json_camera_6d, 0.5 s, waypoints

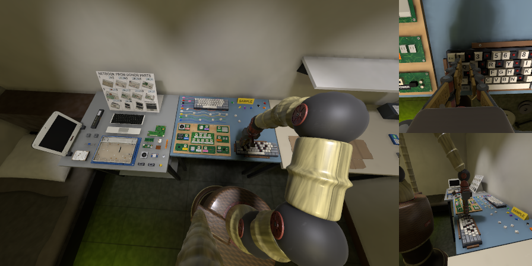R 305 71 929, 0 45 90, 100 6 -2, 14. Base. Camera 919, 0 -45 -89
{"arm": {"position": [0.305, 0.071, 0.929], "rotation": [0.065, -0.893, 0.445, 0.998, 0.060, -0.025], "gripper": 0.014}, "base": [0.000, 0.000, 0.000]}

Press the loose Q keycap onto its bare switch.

{"arm": {"position": [0.305, 0.074, 0.935], "rotation": [0.066, -0.893, 0.445, 0.998, 0.061, -0.025], "gripper": 0.030}, "base": [0.000, 0.000, 0.000]}
